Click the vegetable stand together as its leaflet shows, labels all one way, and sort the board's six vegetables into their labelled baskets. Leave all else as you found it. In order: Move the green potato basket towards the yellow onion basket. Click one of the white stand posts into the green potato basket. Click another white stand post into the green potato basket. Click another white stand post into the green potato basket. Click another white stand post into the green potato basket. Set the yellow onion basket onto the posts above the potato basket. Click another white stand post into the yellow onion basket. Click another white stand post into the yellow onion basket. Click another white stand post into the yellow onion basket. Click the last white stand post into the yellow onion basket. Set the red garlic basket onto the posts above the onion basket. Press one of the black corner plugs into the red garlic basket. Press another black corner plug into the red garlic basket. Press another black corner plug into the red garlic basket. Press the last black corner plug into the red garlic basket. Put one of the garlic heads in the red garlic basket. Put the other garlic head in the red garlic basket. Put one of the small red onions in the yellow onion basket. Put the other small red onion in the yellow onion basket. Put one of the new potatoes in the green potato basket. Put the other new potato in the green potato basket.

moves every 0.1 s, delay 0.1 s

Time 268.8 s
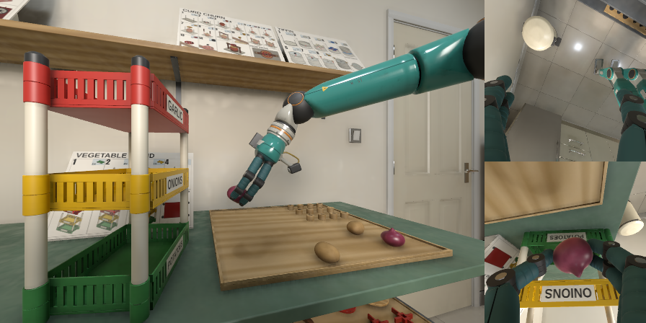C500 R493514348434575496506500400039t500479645i512534646m488537646e595460312 L375496171500600500581500558126t500575645i512426647m488426647e417454111 E464500

R468463508499500525500
R472468507499500522500
R478475505499500518500
R486483503499500512500
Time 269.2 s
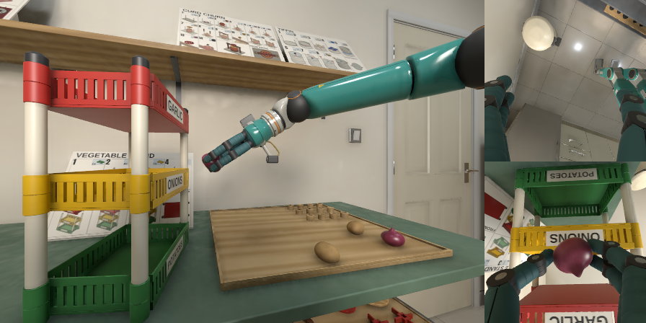C500 R478497351412546495506500400039t500479645i512534646m488537646e594464314 L375496171500600500581500558126t500575645i512426647m488426647e417454111 E464500

R494493501
R499499500
hold
hold
R485501499500500501500e489498505
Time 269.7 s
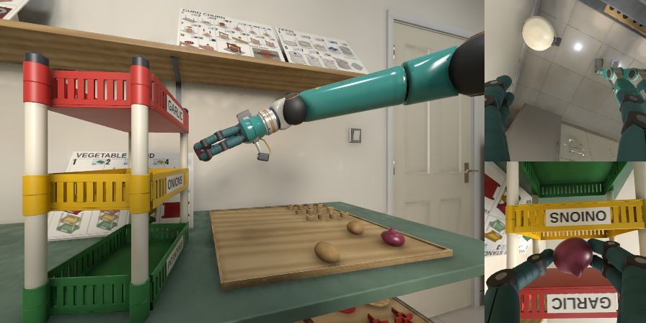C500 R477495351410542494506500400039t500479645i512534646m488537646e593465314 L375496171500600500581500558126t500575645i512426647m488426647e417454111 E464500

R470501499500500502500
R463501499500499502500
R464502500500500503500
R466502499500500503500
